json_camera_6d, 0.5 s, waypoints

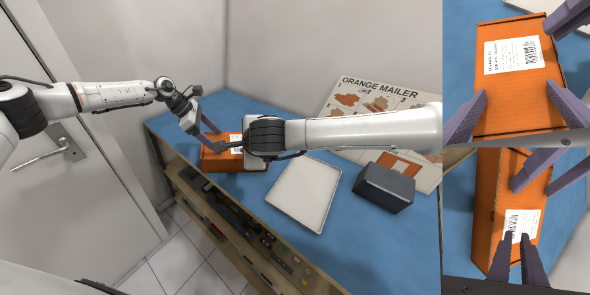R 76 -4 537, -1 5 100, -1 -100 5, 14. L -12 -27 615, 62 56 55, 3 68 -73, 100. Base. Camera 1332, 0 -75 -67
{"right": {"position": [0.076, -0.004, 0.537], "rotation": [-1.000, 0.011, -0.016, -0.012, -0.998, 0.054], "gripper": 0.014}, "left": {"position": [-0.012, -0.027, 0.615], "rotation": [0.782, -0.475, -0.402, 0.035, 0.679, -0.734], "gripper": 0.100}, "base": [0.000, 0.000, 0.000]}

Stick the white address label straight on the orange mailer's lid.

{"right": {"position": [0.076, -0.010, 0.548], "rotation": [-1.000, 0.017, -0.020, -0.018, -0.998, 0.053], "gripper": 0.014}, "left": {"position": [-0.013, -0.021, 0.620], "rotation": [0.787, -0.479, -0.388, 0.034, 0.662, -0.749], "gripper": 0.100}, "base": [0.000, 0.000, 0.000]}
